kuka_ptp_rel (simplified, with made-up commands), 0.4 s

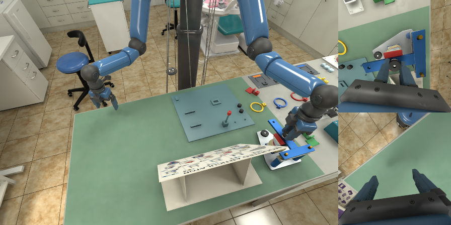R joints 24 15 88 0 -103 -24, 492 -396 87, 0 0 -100, 0 100 0, 94. L joints 26 38 62 0 -100 -116, 592 466 144, 0 0 -100, 100 1 0, 29. Torso joints 789. Base. Camera 1016 54 761, -61 -13 -79, -15 99 -4

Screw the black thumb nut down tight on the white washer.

R: PTP_REL {A1 0.05, A2 -0.06, A3 0.10, A4 0.02, A5 -0.02, A6 -0.05}
L: PTP_REL {A1 -0.10, A2 -0.10, A3 0.76, A4 -0.16, A5 -0.52, A6 -43.68}
L: GRIP(44.2)
